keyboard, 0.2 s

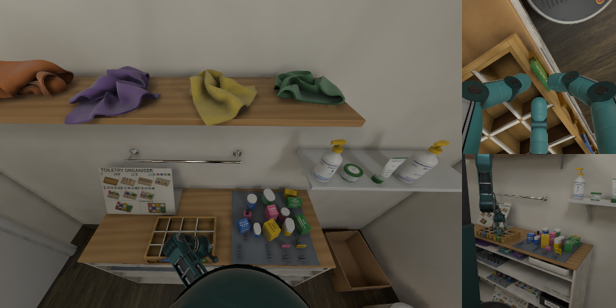R -141 859 198, -1 100 -7, -88 -4 -48, 22, tips 0 -19 153, 17 10 152, -17 10 152. Base. Head 8 44. Camera 943, 0 69 72, 100 0 0

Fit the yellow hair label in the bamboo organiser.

> d13 r1 w2 x2 index -1 0 0 middle 1 -1 0
